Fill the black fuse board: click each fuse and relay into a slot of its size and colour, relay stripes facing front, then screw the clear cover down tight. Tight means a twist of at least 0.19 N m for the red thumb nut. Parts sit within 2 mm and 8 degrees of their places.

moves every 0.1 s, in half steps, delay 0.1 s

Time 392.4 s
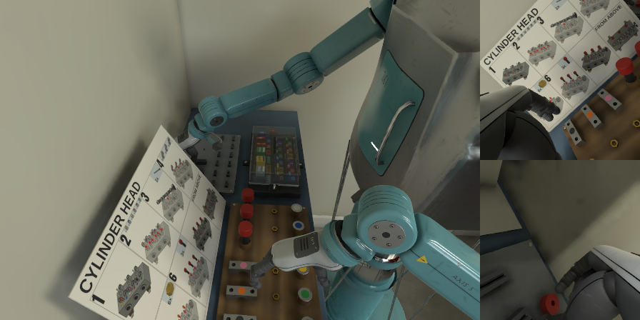C540 R457659430497598517402500481020t515522624i515571625m506543574e547590449 L525627316503600500600497492096t515512623i521394624m504394625e608602282

R500502500
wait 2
Rt500505500i500496500
hold
Rt500505500i500496500
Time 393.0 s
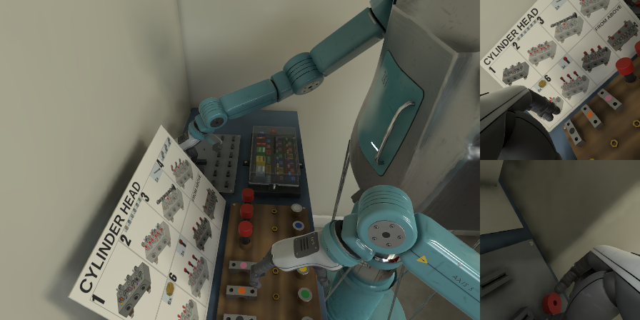C540 R457659430497598517402500481016t515525624i515569625m506543574e547590449 L525627316503600500600497492096t515512623i521394624m504394625e608602282

Rt500504500i500496500
Rt500504500i500496500
Rt500504500i500496500
Rt500499500i500499500
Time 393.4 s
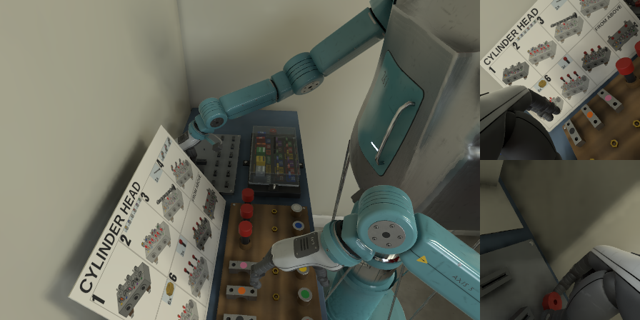C540 R457659430497598517402500481010t515529625i515566626m506543574e547590449 L525627316503600500600497492096t515512623i521394624m504394625e608602282

Rt501504499i501495499
Rt501509497i501491497m500500497
Rt501514496i501488496
R500494500i501489497m500500497
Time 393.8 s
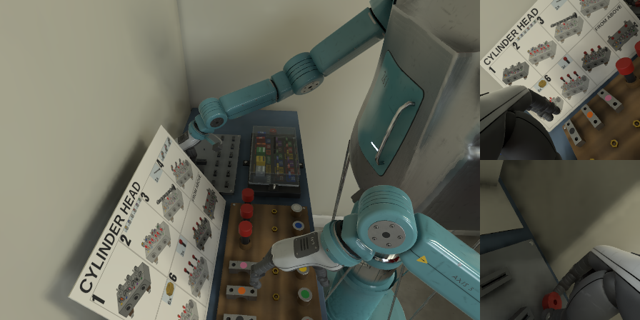C540 R457659430497598517402500481009t515530624i515564625m506544572e547590449 L525627316503600500600497492096t515512623i521394624m504394625e608602282

R500482500i502488497m500500497
R500462500m500500497
R500442500m500500497
R502424499m500500497
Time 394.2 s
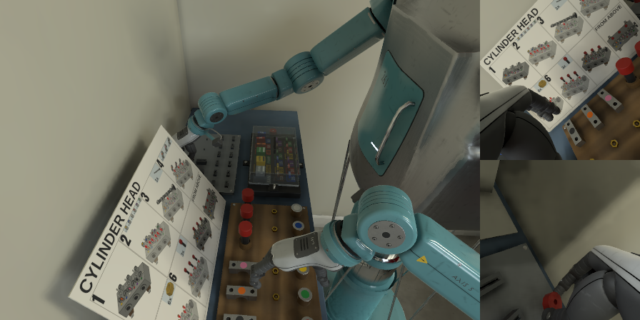C540 R457654430497598517402500481008t515530624i516564625m506544569e548590451 L525627316503600500600497492096t515512623i521394624m504394625e608602282

R506410498e500488539
R528418491499502498500m500500497
R560448478499506498500
R585476468500510500500m500500497
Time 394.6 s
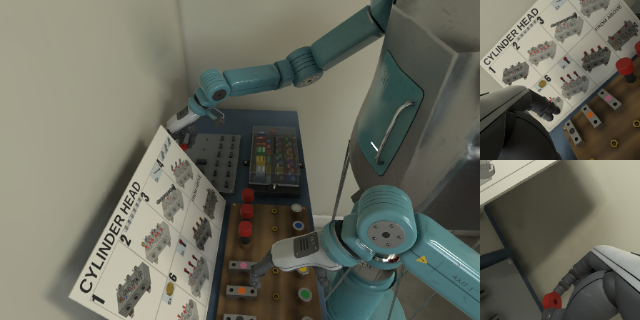C540 R463636428497599517401500483008t515530624i516564625m507544565e552591460 L525627316503600500600497492096t515512623i521394624m504394625e608602281

R594492464500512500500
R596500463500512500500
R598504462501510497500m500501499
R599504464501510497500
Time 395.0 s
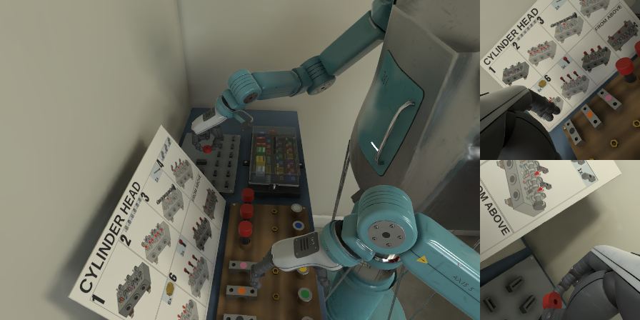C540 R481635421498599517400499490008t515530624i516564625m507544563e560597462 L525627316503600500600497492096t515512623i521394624m504394625e608602281

R599502464502510499500
R598502462500512500500e546526493
R598502462499512498500
R596502463501510497500
